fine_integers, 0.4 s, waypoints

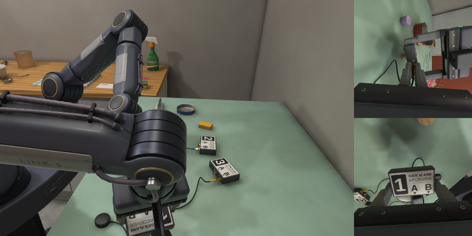R 525 -221 108, -21 35 -91, -86 -50 1, 84. L 505 -195 118, 46 -79 -41, -3 -48 88, 8. Camera 640 -515 467, -18 87 -46, 98 21 1
52486,-22078,10763,-25030,14431,5422,8437,50547,-19532,11825,20182,2556,5074,764

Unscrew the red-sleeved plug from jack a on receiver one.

52553,-22117,10679,-25044,14471,5361,7236,50560,-19505,11981,16987,10467,-376,45
